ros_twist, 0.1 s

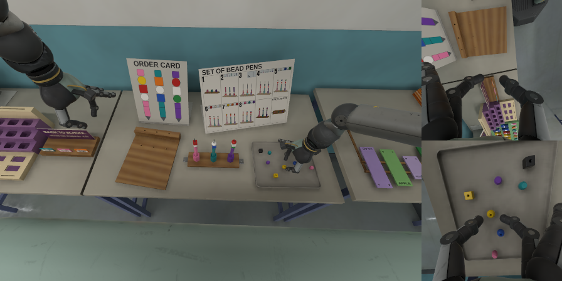R 456 -311 49, -1 17 -98, 100 0 -1, 30, tips 0 -25 145, 23 103 129, 0 23 147, -23 102 130. L 446 376 334, 0 -1 -100, -95 30 0, 27, tips 0 23 144, 23 -100 131, 0 -22 146, -23 -102 129. Base. Head 2 59. Camera 123 3 764, 52 2 -86, 4 -100 0

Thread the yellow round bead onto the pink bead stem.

right_twist: {linear: {x: 0.000, y: 0.000, z: -0.024}, angular: {x: 0.00, y: 0.00, z: 0.00}}
right_gripper: {position: 0.030}
right_thumb: {thumb_x: 0.000, thumb_y: 0.000, thumb_z: 0.000}
right_index: {index_x: 0.000, index_y: 0.000, index_z: 0.000}
right_middle: {middle_x: 0.000, middle_y: 0.000, middle_z: 0.000}
right_ring: {ring_x: 0.000, ring_y: 0.000, ring_z: 0.000}
left_twist: {linear: {x: 0.000, y: 0.000, z: 0.000}, angular: {x: 0.00, y: 0.00, z: 0.00}}
left_gripper: {position: 0.027}
left_thumb: {thumb_x: 0.000, thumb_y: 0.000, thumb_z: 0.000}
left_index: {index_x: 0.000, index_y: 0.000, index_z: 0.000}
left_middle: {middle_x: 0.000, middle_y: 0.000, middle_z: 0.000}
left_ring: {ring_x: 0.000, ring_y: 0.000, ring_z: 0.000}
cmd_vel: {linear: {x: 0.000, y: 0.000}, angular: {z: 0.00}}
head: {pan: 0.00, tilt: 0.00}
